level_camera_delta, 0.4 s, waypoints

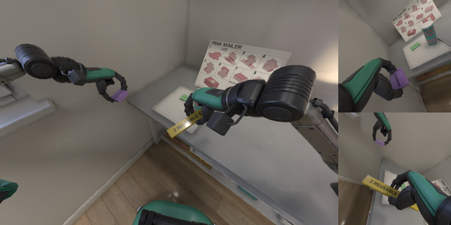R 75 278 239, -11 98 15, -53 -18 83, 25, tips 16 27 124, 24 66 125, 6 66 125, -10 43 56, -22 42 51. L -213 271 362, 8 98 15, -52 17 -84, 49, tips 15 -13 124, 23 -78 125, 6 -77 125, -10 -43 56, -22 -42 51. Base. Head 10 38. Camera 1264, -2 73 68, 100 3 0

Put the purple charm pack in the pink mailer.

R500500500500500500485t501514496i498493498m500494498r500500500l500500500 L500500500500500500486t501486498i499508499m500509498r500500500l500500500 B493484490
